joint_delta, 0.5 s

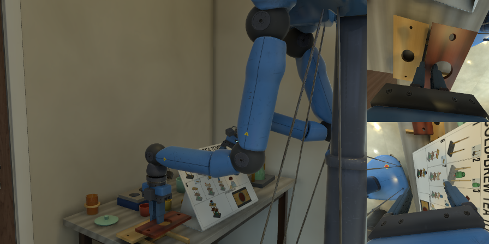R joints -31 -30 137 0 -83 125, 305 -84 214, 36 21 -91, 93 -12 35, 83. L joints -2 2 90 0 -91 84, 446 201 78, 0 0 -100, -99 15 0, 18. Torso joints 787. Base. Camera -159 1098 531, 48 -87 -11, -87 -49 0

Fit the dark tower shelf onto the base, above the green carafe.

R500499501500501500500 L465690362500448668491 B500500500
